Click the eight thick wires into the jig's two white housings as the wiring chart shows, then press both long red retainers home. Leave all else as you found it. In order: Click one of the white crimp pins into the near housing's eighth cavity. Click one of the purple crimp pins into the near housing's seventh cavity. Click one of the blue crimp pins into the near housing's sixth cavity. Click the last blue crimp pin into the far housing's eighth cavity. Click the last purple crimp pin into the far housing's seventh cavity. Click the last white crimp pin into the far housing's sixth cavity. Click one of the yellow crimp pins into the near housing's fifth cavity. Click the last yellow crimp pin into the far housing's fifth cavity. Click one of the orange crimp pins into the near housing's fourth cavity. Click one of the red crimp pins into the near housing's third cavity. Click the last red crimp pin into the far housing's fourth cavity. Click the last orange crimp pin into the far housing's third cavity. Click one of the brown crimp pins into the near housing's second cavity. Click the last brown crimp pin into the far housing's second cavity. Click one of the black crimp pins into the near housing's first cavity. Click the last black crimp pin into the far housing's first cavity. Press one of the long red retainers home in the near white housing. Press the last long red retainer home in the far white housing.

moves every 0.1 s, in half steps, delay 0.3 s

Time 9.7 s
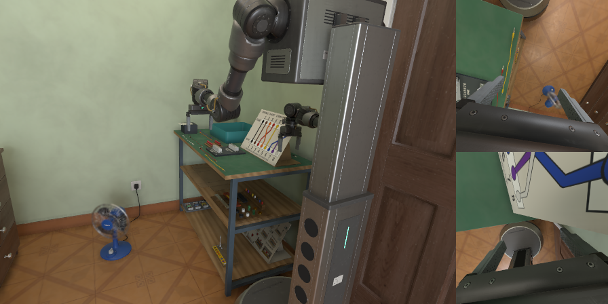C517 R589598590500600500588500547110e625556524 L469573584500600500412500453110e501536517

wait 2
L493498503503504502500
L483494507505510506500
L471490514509516511500
L459486520513524516500
L449482527517532522500
L441476531517540527500
L436468535517548532500e450498477
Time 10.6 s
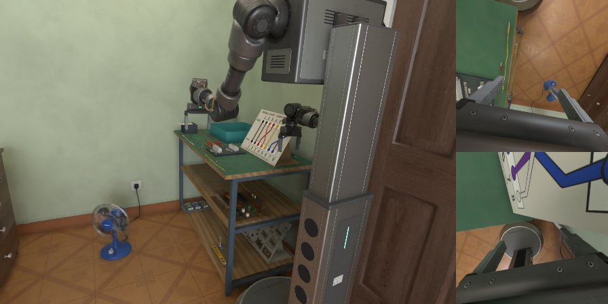C517 R589598590500600500588500547110e625556524 L464572587493600506407496463110e497535516

L432462537518556537500
L433456538517564542500
L435450542515572548500e436492466
L441446541513580554500e430490460
L451446538509586560500e428486453
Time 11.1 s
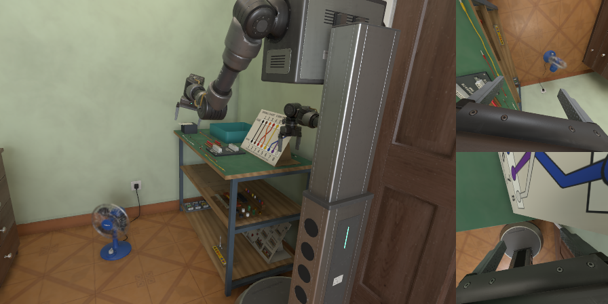C517 R589598591500600500588500547110e625556524 L448564596473592528404471503110e484534511

L461446534505592565500e421478449
L471450526499598570500e417472441
L482462512495600573500e414466434
L487474494493602576500
L488490472491596572500
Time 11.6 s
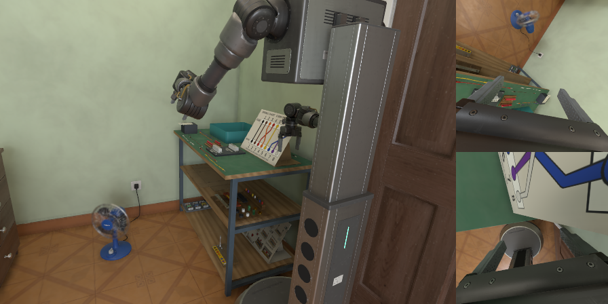C517 R589598590500600500588500547110e625556524 L436551605463572559457430557110e466529500

L484502450487590570500e415442410
L477512429486580561500e418434405
L468520411485572556500e424426399
L461524393485566548500e435422398
L457524378485564546500e444414392
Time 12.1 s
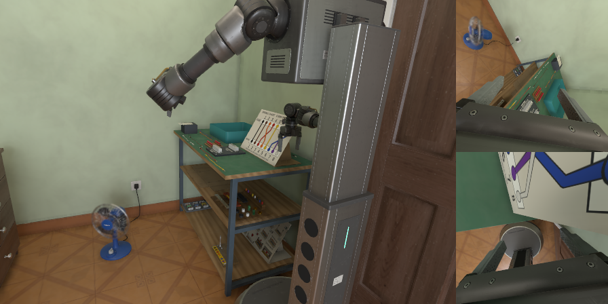C517 R589598590500600500588500547110e625556524 L432548597479560577553440560110e444516479

L459522365484560540500e455410394
L463522351483558534500e466406392
L468516342484554530500e477404395
L472512333484552526500e487404397
L478504327488550521500e496402402
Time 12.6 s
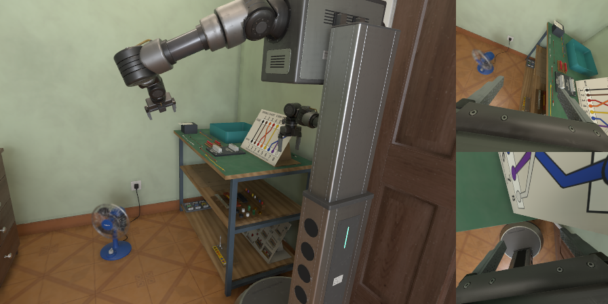C517 R588598590500600500588500547110e624556524 L422554566497566575594475525110e431495453

L488496324488546516500e508402403
L495486324491542513500
L504480326493540510500
L510474330495536504500
L518466341498532503500e537418428
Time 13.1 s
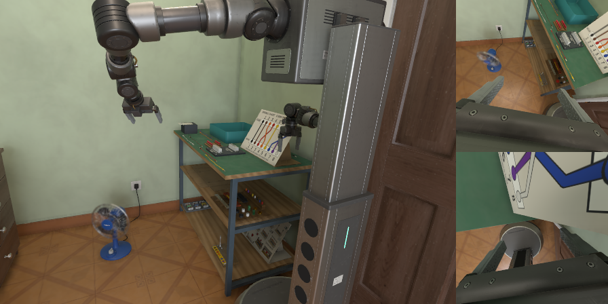C517 R588598590500600500588500547110e625556524 L417555523514574565599494486110e431471428

L524460353499528502500e543424430
L529458363503524500500e546432435
L532458376504520498500
L533456391506518499500
L533456406506514499500e543448460
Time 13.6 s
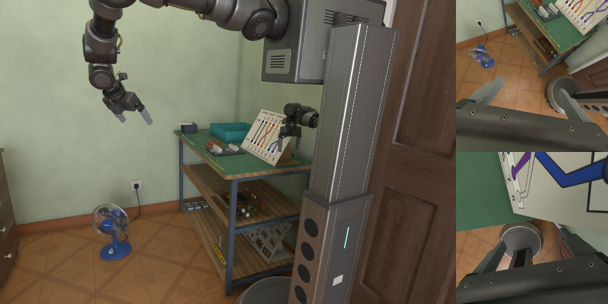C517 R589598590500600500588500547110e624556524 L422546484528576558592497460110e440450410

L532460417507512497500
L530464430507510497500
L525470444506508499500
L522476459506506499500
L516482470
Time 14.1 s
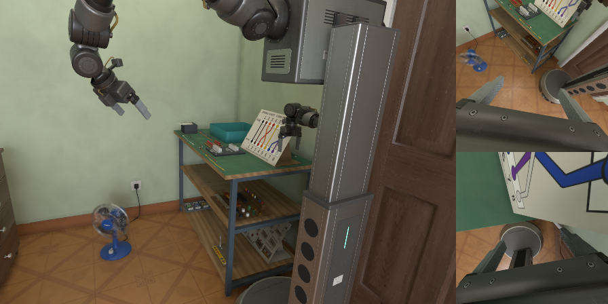C517 R589598590500600500588500547110e624556524 L429536460535573559586499450110e451437400

L511488481503502500500
L506494492
hold
L500500500
hold
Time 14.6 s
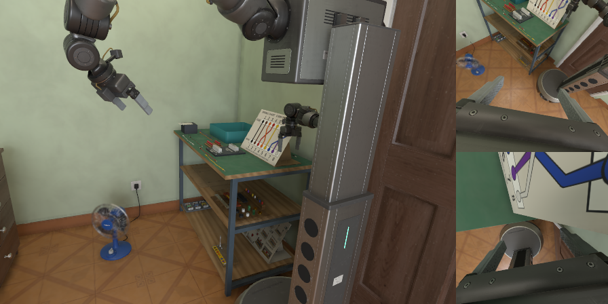C517 R589598590500600500588500547110e625556524 L433532453537571560585500447110e455433398

hold
R528502481505490496500
R556506463509480491500e550502454
R569506451510472490500
R565502450510472490500
R559498449510472490500
R554496448507472490500
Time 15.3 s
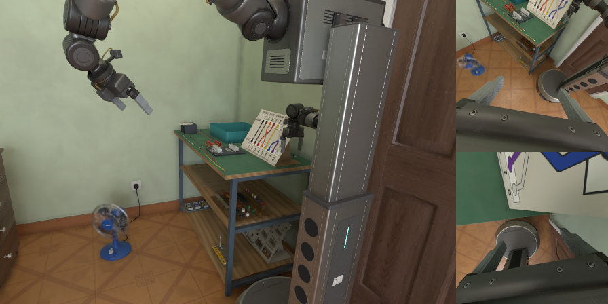C517 R595598586504600504584495554110e632556516 L433532453537571560585500447110e455433398

R550494450504470491500
R549490449504470491500
R545486446506470492500
R542484444505472493500
R539484445502470494500
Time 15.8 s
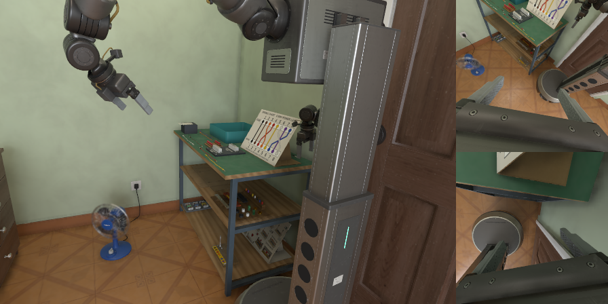C517 R609597573510599512566484573110e650553504 L433532453537571560585500447110e455433398

R533484447502472494500
R519488467501482496500
hold
R501500498
hold
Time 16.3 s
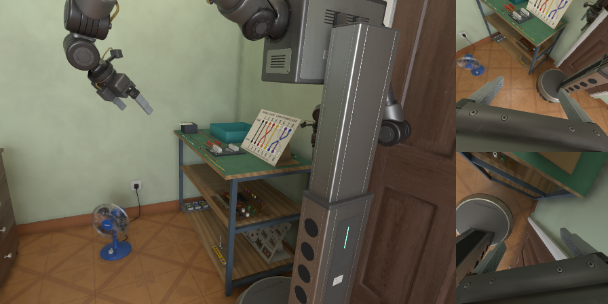C517 R619593559512598519545478586110e665547496 L433532453537571560585500447110e455433398

hold
B500500499
B499500496
B497500491
B495500486
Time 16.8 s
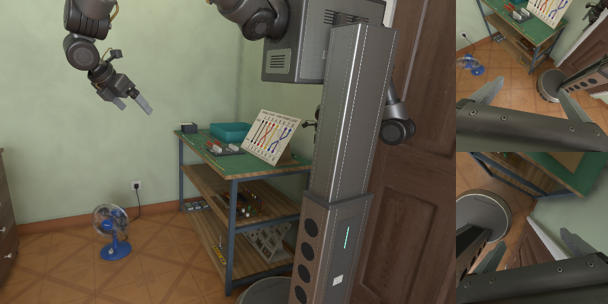C517 R619593559512598518544478587110e665547495 L433532453537571560585500447110e455433398

B494500481
B492500476
B491500472
B489500468
L500500503 B488500464
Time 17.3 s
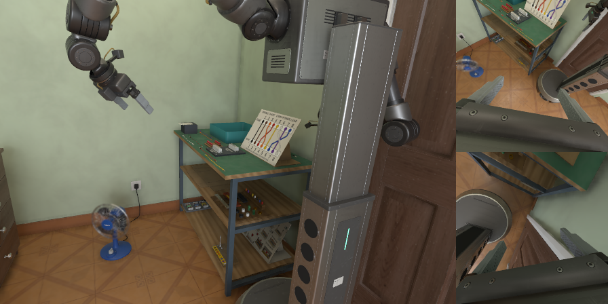C517 R624593555513598518548478585110e667547488 L433532458540571558582500443110e452433403

B486501459
B485501454
R503500500 B484501450
B483501448
B481501443
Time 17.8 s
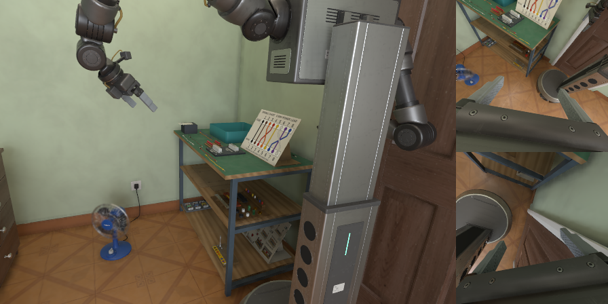C517 R637593543515598516559478578110e671547470 L435532473548571552574500433110e445433416

B480501440
B478501436
B477501432
B477502429
B476502426
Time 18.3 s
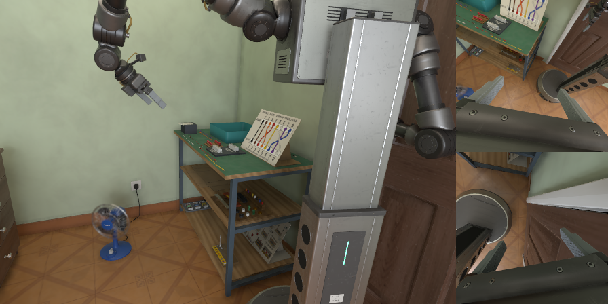C517 R653593522518598513574478564110e671546442 L441532495557571541558500419110e440433438

L500500503 B475502426
R500500500 B474502424
B473502420
B472502417
B472502416
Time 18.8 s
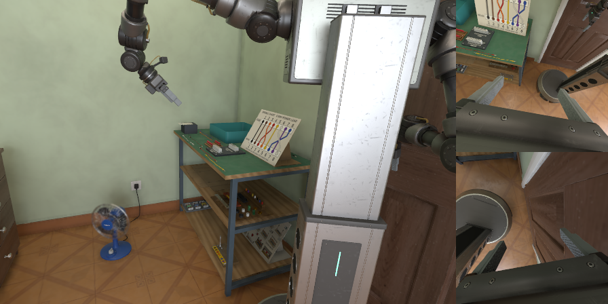C517 R668593490521598507588478542110e664546408 L456532521566571525535500406110e439433466

B472503414
B471503413
L502500501 B471503415
B471503414
B471503413
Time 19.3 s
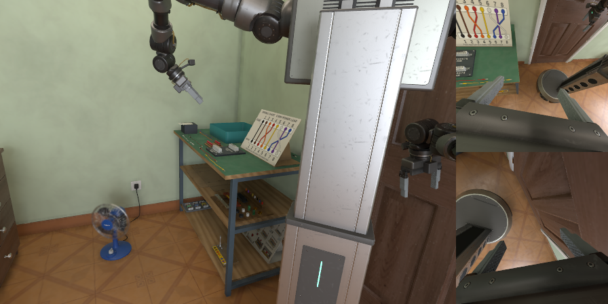C517 R673593449522598501597478512110e643546372 L481532545571571503504500400110e448433498

B471503413
B470503412
B471503413
B471503412
B472503414
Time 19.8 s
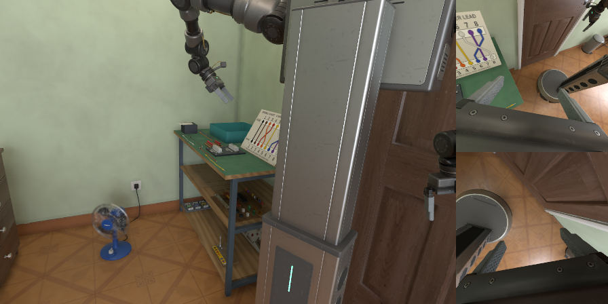C517 R664593408521598494596478481110e612546344 L513532560568571480472500404110e467433526

B471503415
B472503417
B473503418
B473503420
B474503422
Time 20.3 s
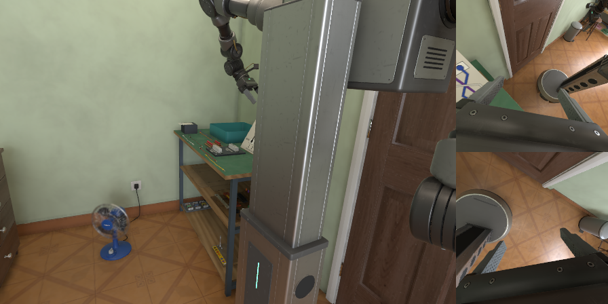C517 R643593371518598487584478451110e573546328 L549532563558571459442500418110e494433546

B475503425
B475503427
B476502432
B478502434
L497500500 B479502437
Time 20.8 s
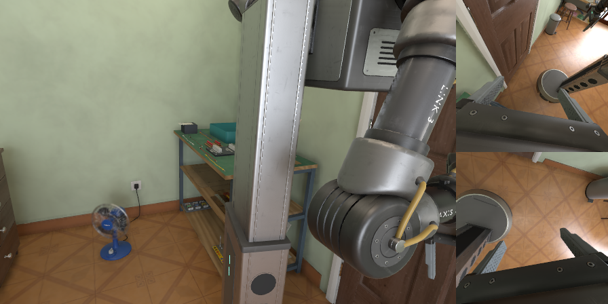C517 R614593345513598482566478428110e535546325 L581532557543571444421500439110e524433557

B480502439
B481502443
B482502446
B483502450
B484502454
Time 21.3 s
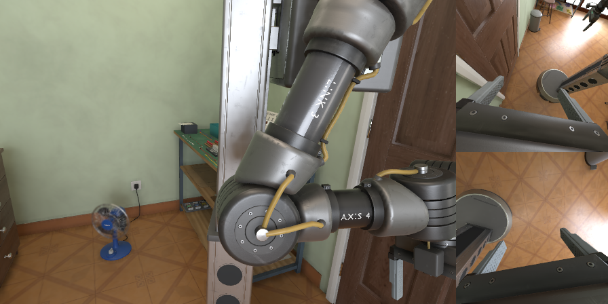C517 R585593331509598480547478414110e504546330 L605532544528571435408500460110e549433558

L499500502 B486502458
R502500501 B487502462
B489502467
B490502472
B492501475
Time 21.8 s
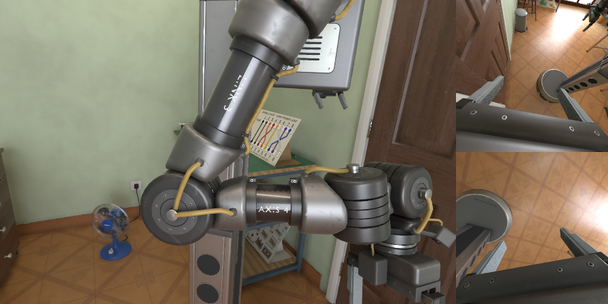C517 R562593325505598479530478407110e483546339 L620532532516571431403500478110e567433555

B493501480
B495501483
L499500502 B496501487
B498501491
hold
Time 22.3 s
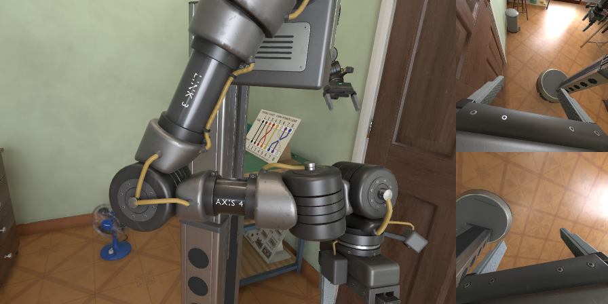C517 R550593324503598478521478405110e473547344 L627532524509571430401500487110e575433553

hold
hold
B499500499
B495500498
B489500496
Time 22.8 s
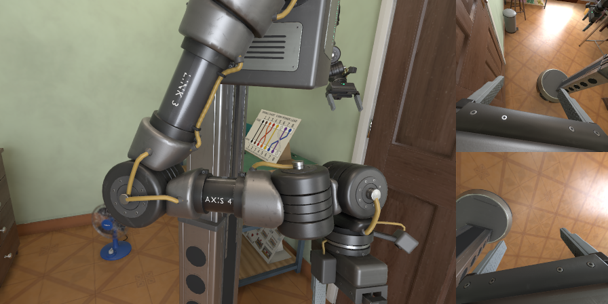C517 R548593324502598478520478404110e472547345 L628532523508571430401500489110e576433553

B484500494
B478500495
B473500493
B468500492
B463499491
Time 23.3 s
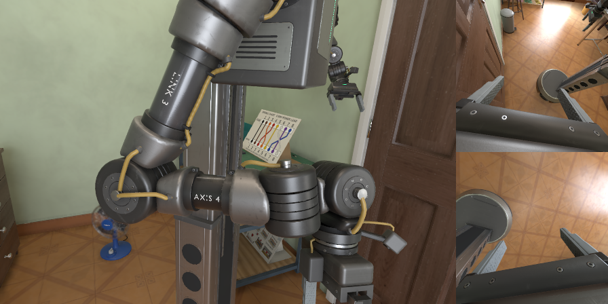C517 R540593325501598478516478404110e464547350 L627532521506571430400500492110e576433553

B457499488
B452499483
B449500478
L497498500 B445500475
B441500472
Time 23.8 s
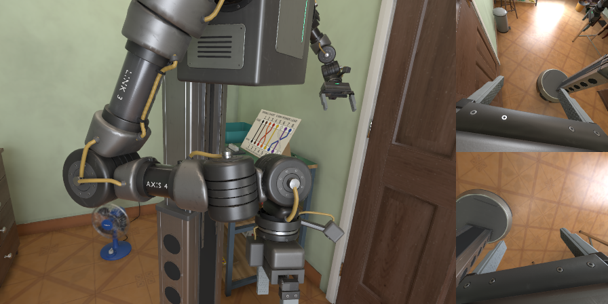C517 R517593333500598478510478403110e441547364 L617532523501571429400500499110e567433558

B437500469
R497498500 B435500466
L499500502 B431501463
B429501461
R499500502 B427501459
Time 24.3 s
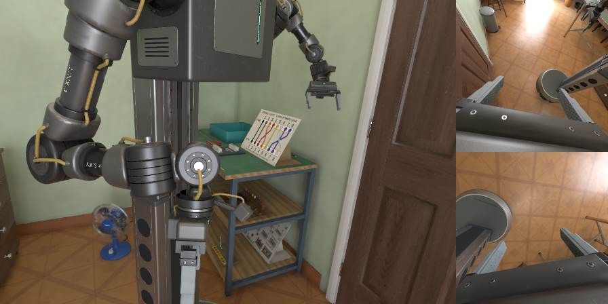C517 R482593349498598478500478402110e408547388 L601532526493571430400500509110e555433567

B427501459
B425502457
L500500500 B424502457
B424502458
B424502458
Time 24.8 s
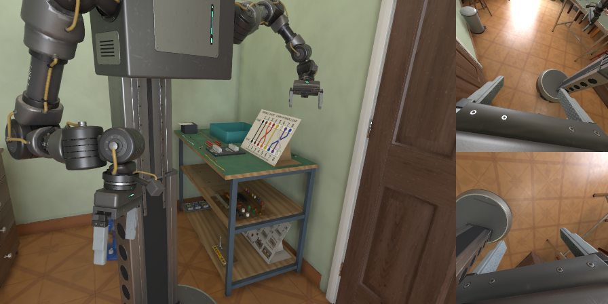C517 R439593373495598479486478403110e371546423 L582532532484571431403500523110e543433579

B424503457
B426503459
B427502461
B429502463
B432502462
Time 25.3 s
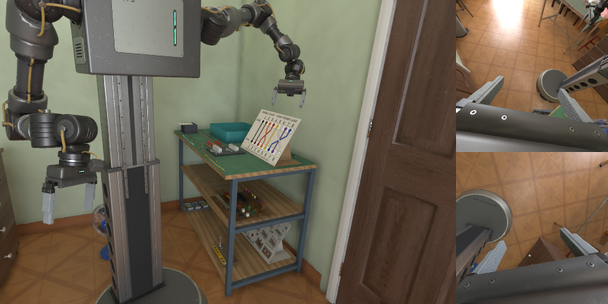C517 R398593405492598480471478407110e339546464 L564532540473571435408500538110e533433592

B434502463
B436502466
B441502468
B444502470
B448502473
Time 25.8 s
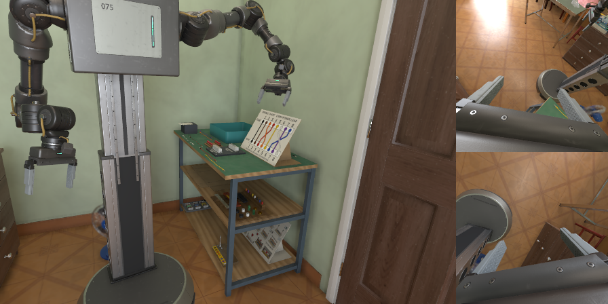C517 R366593439489598481459478412110e316546505 L549532550465571439414500550110e525433606

B452501476
R501500498 B457501478
B463501480
B467501482
R502502497 L501502498 B473501486
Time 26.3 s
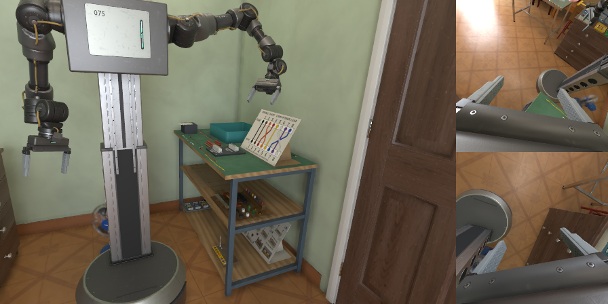C517 R345593468487598482450478416110e303546537 L538532560459571443419500559110e521433617

B478501489
B483500492
B489500495
B495500497
B499500501
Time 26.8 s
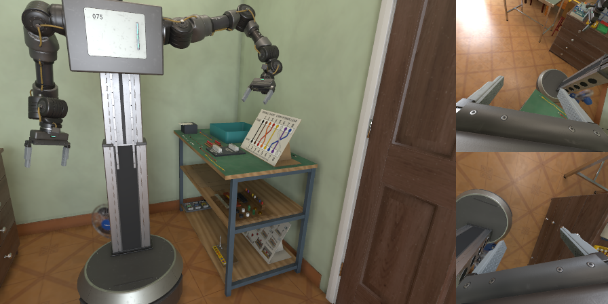C517 R335593484486598483445478420110e297546554 L533532565455571445423500564110e519433623

B500500509
B500500519
B500500529
R500498503 L500498507 B500500537
B500500545
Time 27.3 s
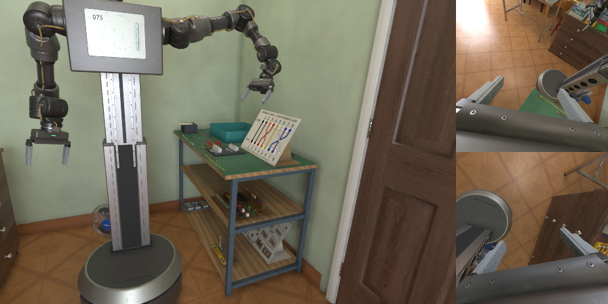C517 R335593485486598483446478419110e297547553 L533532568456571445422500563110e517433627

B500500552
L498500499 B500500560
B500500565
B500500571
B500500575
